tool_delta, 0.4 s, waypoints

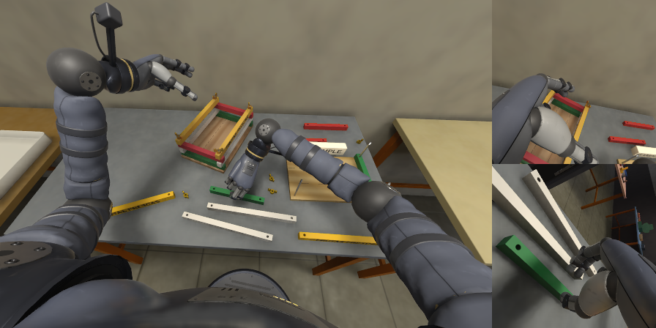R -32 561 306, -42 90 11, -24 0 -97, 29, tips 15 25 124, 24 69 125, 7 69 125, -10 40 66, -21 39 60. L -141 264 446, 78 58 21, 25 1 -97, 96, tips 15 12 123, 23 -106 124, 6 -106 125, -10 -40 67, -22 -39 60. Base. Camera 625, 0 81 59, 100 0 0

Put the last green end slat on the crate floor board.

R520499540500500500499t500500500i500500500m500500500r500500499l500500500 L500500500t500500500i499500500m500500500r500499500l500499501 B500500500
